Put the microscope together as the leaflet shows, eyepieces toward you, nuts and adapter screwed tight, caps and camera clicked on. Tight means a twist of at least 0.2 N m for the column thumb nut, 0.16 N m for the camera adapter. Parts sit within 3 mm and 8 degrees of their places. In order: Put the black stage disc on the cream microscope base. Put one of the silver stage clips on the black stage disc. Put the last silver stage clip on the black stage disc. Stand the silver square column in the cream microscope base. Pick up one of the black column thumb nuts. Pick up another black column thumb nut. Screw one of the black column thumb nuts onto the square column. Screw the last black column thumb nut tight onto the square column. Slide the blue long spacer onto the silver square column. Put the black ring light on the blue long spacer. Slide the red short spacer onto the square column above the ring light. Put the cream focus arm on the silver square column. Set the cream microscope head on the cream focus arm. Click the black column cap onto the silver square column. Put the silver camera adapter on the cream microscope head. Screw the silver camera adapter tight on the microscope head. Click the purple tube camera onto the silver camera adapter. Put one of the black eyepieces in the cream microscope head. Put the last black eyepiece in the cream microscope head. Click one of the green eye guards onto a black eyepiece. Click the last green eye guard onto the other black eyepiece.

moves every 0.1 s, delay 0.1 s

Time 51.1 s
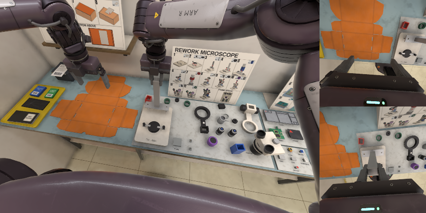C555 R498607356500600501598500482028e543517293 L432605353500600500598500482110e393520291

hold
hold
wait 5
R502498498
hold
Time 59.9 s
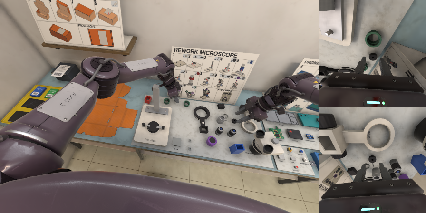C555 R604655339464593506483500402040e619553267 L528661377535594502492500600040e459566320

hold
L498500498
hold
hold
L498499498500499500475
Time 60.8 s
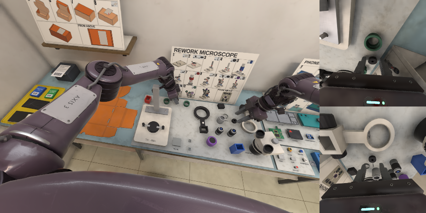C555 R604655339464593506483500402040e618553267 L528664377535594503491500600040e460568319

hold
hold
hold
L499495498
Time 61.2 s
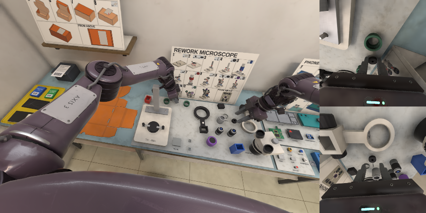C555 R604655339464593506483500402040e618553267 L528664377535594503491500600025e460568319

L499490498
L496483498
L491476498e488483505
L484469500500499499500
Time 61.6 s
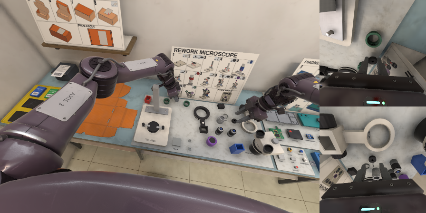C555 R604655339464593506483500402040e618553267 L527659377535594503491500600025e457565320

L476465501500497500500
L469462501499497500500
L463459502499497500500
L459458502500496500500
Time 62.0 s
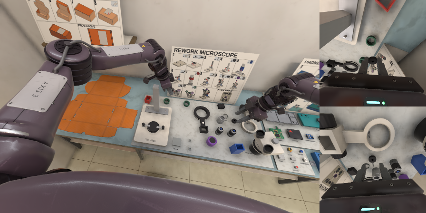C555 R604655339464593506483500402040e619553267 L516643378535593504487500599025e443555323

R499499499 L458458500500495500500e464475494
L458460494499495500500
L458463486499495500500
L462474473499495500500
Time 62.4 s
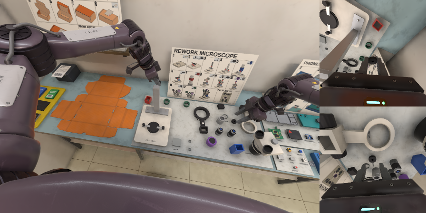C555 R604657339464593506483500402040e618553268 L498626377535593507480500598025e425545320

L470488459500495500500
L478509457500495500500
L486530466499495500500e479512488
Re498501504 L493543479499496500500
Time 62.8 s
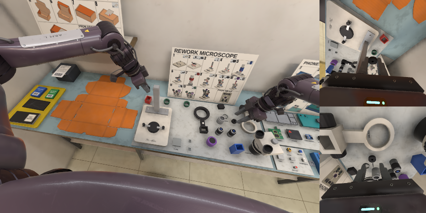C555 R605656339464593506483500402040e619553268 L486625362534593510472500596025e405544312

L498543492500497500500
L499539498500497500500
L499533499
L499524498
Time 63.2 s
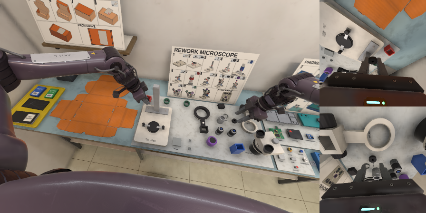C555 R604655339464593506483500402040e619552268 L485641358533594511467501595025e403550311

L499517498
L499510499500499499500
L499504499
hold
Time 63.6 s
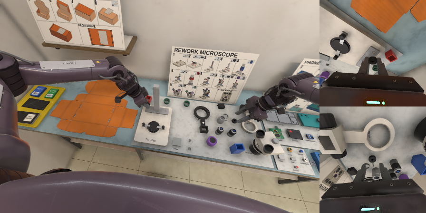C555 R604655339464593506483500402040e619552268 L484650358534593511466501594025e404554311

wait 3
L500499499
L501499499
hold
hold
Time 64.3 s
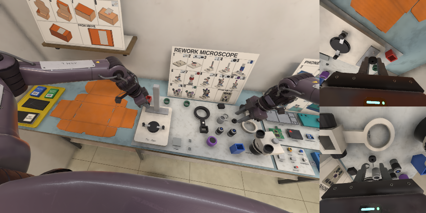C555 R604655339464593506483500402040e619552268 L485649358534593511466501594025e404554311

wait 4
L498505500501500501500
L497511500
L498511500501501500500
L499507500
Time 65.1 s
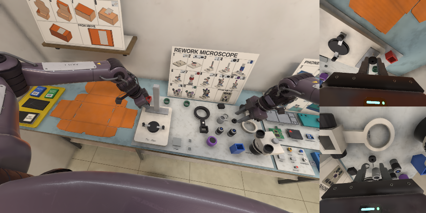C555 R604655339464593506483500402040e619552268 L484652358533594512466500594025e405556312

L500505499
L500505499
L499505499
L499505499
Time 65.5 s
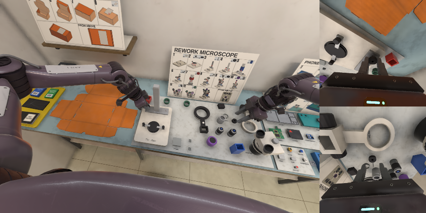C555 R604655339464593506483500402040e619552268 L484655359533593512467500594025e405557312

hold
hold
R499504499
R499510499
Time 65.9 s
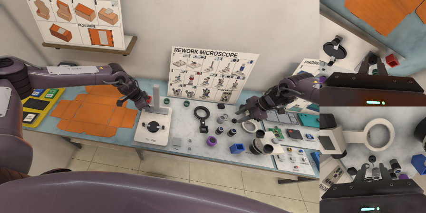C555 R604655339464593506483500402040e619552268 L485656359534593512467500594025e405558312

R499514499
R499515499
R499513499
R499509499
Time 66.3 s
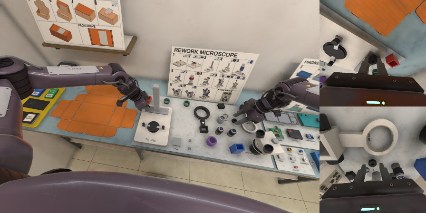C555 R604661339464593506483499402040e617555270 L485656359534593512467500594024e405558312

R499504499
hold
hold
R499499499500501499475
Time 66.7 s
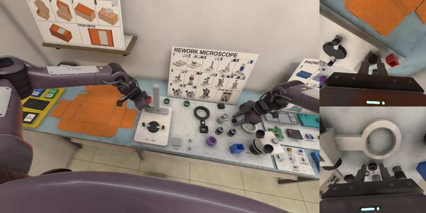C555 R604664339464593506483500402040e617557270 L485656359534593512467500594024e405558312

hold
R499499499500500500500
hold
hold
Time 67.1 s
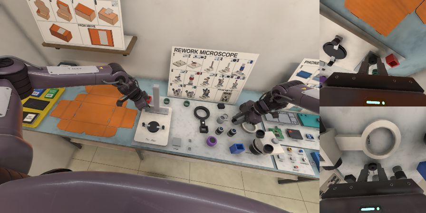C555 R604664339465593506482500402025e617557270 L485656359534593512467500594024e406558312

hold
R499498499
R499492499
R498485500
R492479500500499500500
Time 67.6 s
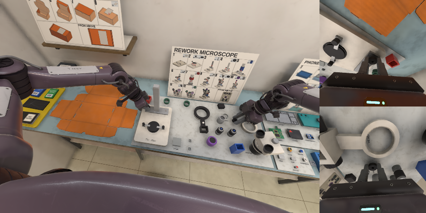C555 R604663339464593506482500402025e617556270 L485656359534593512467500594024e405558312

R484476500500497500500
R472475503500495500500
R460476505500494499500e494487510
R450478506500492499500e488488515
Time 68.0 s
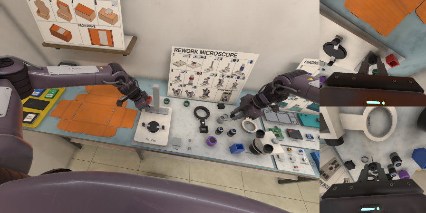C555 R595652340464593505487500401025e618552269 L484656359534593512467500594024e405558312

R445481507500491500500e484491520 Le504498503
R442486507500491500500
R441490507500491500500
R440494507500491500500
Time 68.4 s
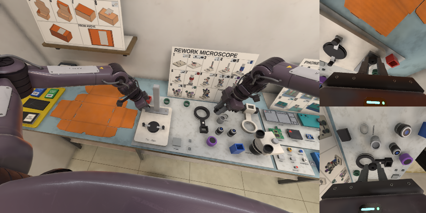C555 R571645344465594500501500400025e613547276 L485657359534593512467500594024e406557312

R441496508500491500500
R441498507500491500500
R441499506500491500500e461502527
R442499507500491501500e458501526
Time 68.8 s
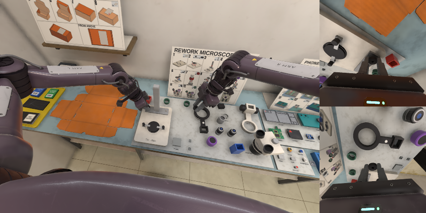C555 R548644348465594495513500401025e601548287 L485657359534593512467500594024e406557312

R443499507500491501500
R448500506501492501500
R455502505501493501500
R464505504500495500500
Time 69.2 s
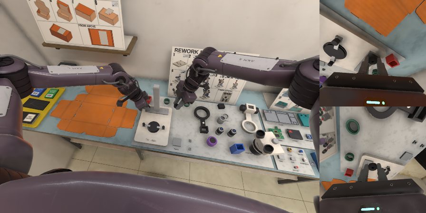C555 R521644352465593490528500404025e583549297 L485657359534593512467500594024e406557312

R473508503500496500500
R484510501
R493510499501499501500
R498506499
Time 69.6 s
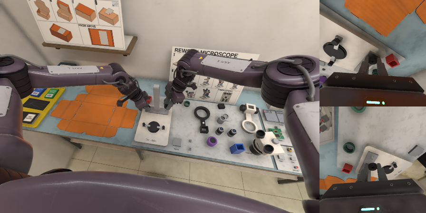C555 R510648353466593488533500406025e571552301 L485657358534593512467500594024e407557312

R500501499500500500500
hold
hold
hold
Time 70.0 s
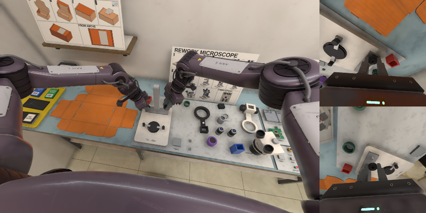C555 R510649354466593488533500406025e570553301 L485657359534593512467500594024e406557312

hold
R502500498
hold
hold
R501499499
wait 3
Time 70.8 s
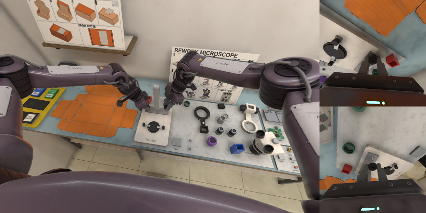C555 R510649354466593488533500406025e570554301 L485657359534593511467500594024e406557312

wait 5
R501506498
R502512498
R501511499
R501507500501500499500
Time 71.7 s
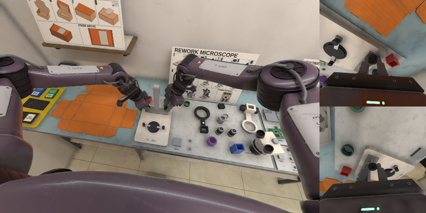C555 R510653353466593488533500406025e570555301 L485657359534593511467500594024e406557312

R500506498
R500505498
R501505499
R501505499
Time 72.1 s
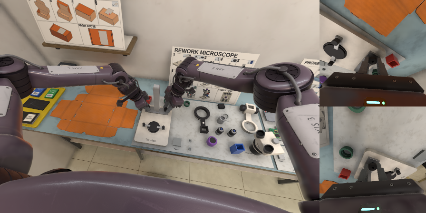C555 R510655353467594488534500406025e568557301 L485657359534593511467500594024e406557312

hold
hold
R500499499
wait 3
R500499499500500500515 L499501499501499501515
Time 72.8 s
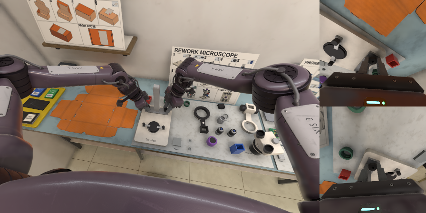C555 R510656354467593488533500406024e568558301 L485657359534593512467500594024e406557312

R500499499500500500503 L499501499501499501503
hold
R499500500 L501499497
R497500500 L504499497
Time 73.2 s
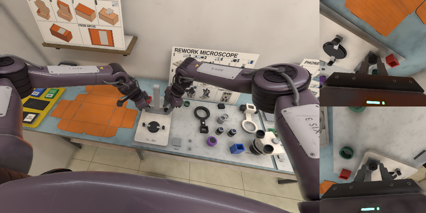C555 R510656354466593488533500406038e568558301 L485657359534593512466500594025e406557312

R492500496 L509498500
R489499495 L512498503
R493499493 L508498505
R501499494 L500499504
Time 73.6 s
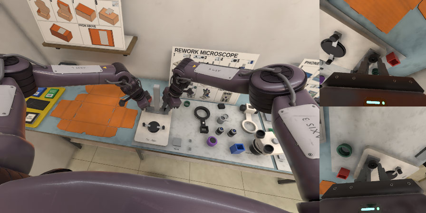C555 R507657353467594488534500406027e566558302 L488657359533594512466499594027e409557313

R510499498 L492499500
R515499501 L486499498
R518500502 L485499497
R516500502 L486499496
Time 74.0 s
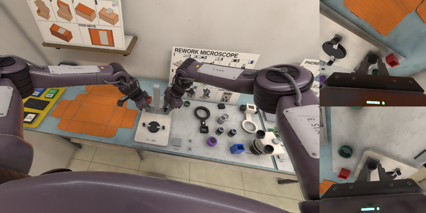C555 R510656353466593489534501406028e569558301 L486657359534593512467500594029e407557312

R508500503 L494499495
R501500503 L501498495
R492499499 L509498498
R487499496 L515499502
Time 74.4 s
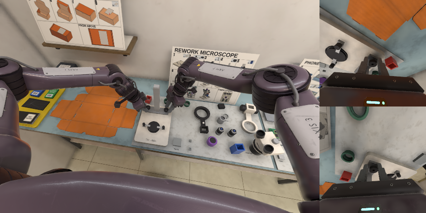C555 R513657355467594488534499406028e568558301 L482657357533594513466499594028e404557310

R484499495 L517499503
R487499495 L514499503
R494499493 L507499504
R501498494 L499499504
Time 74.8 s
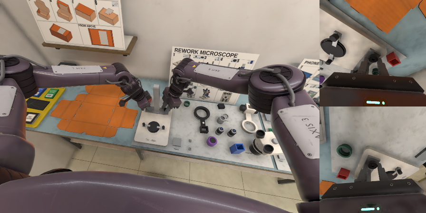C555 R507657353467594488534500406027e566558302 L488657359533594513466499594027e408558313

R509499498 L492499500
R514499500 L486499497e494496497
R517500501 L483499496
R515500502 L487499496
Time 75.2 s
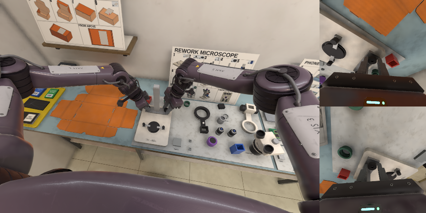C555 R510657353466593489534501406028e569558301 L485657359534593512467500594028e407557312

R509500503 L493499495
R500500503 L502499495
R492499499 L509499498
R487499496 L514499502
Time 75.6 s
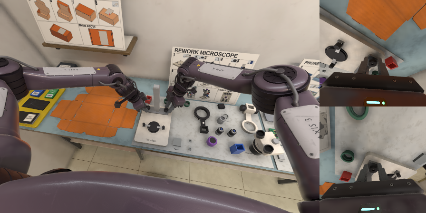C555 R512657355467594488534499406028e568558301 L483657357533594513466499594028e404557311

R484499495 L517499502
R488499495 L514499503
R494498493 L508499504
R502498494 L499499504
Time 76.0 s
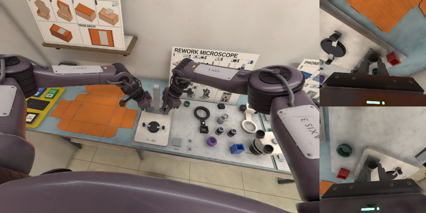C555 R508657353467594487534499406028e566559302 L488657359533594513466499594028e409558313

R509499498 L491499500
R515499501 L486499497
R518499502 L483499496
R515500502 L487499496
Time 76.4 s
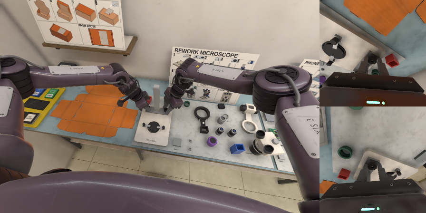C555 R511657353466593489534501406028e569559301 L485657358534593512467500594028e407558312

R508500504 L493499495
R500500503 L501499495
R492499499 L509499498
R487499496 L514499502
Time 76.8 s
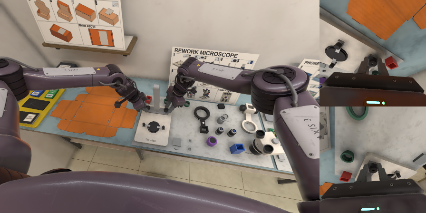C555 R512657355467594487534499406028e568559301 L483657358533594513466499594028e404558311

R485499496 L517500502
R487499495 L514500502
R493498493 L506499504e510499506
R502498493 L499499503e506498504
